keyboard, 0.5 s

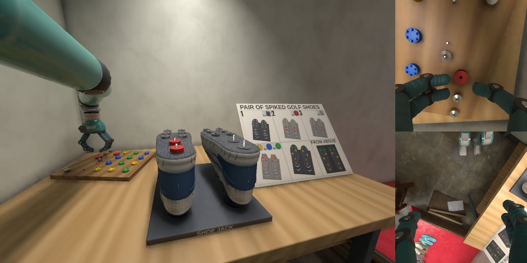R 325 -90 12, 0 100 0, -69 0 72, 126, tips 0 -75 146, 12 74 147, -12 74 147. L -461 207 579, 0 100 -1, -99 0 -10, 30, tips 0 24 130, 12 -23 131, -12 -23 131. Base. Head 46 11. Camera 257, 0 19 98, 100 0 0

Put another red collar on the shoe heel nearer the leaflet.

L> f12 w1
